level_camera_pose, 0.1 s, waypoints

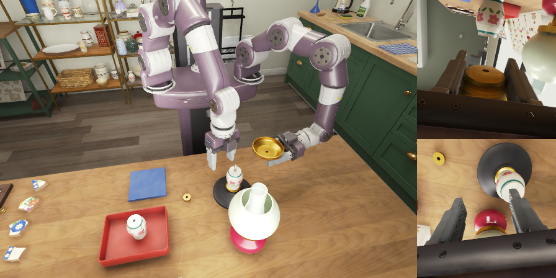R 39 532 490, 0 100 0, 83 0 56, 63. L 199 564 539, -92 22 -33, 34 0 -94, 55. Base. Camera 1525, 0 67 74, 100 0 0
R510633373500600500583500556063 L550641385408522467534500406055 B500500500

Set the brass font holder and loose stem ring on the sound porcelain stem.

R488634369500600500553500585055 L542641382408521466535500406051
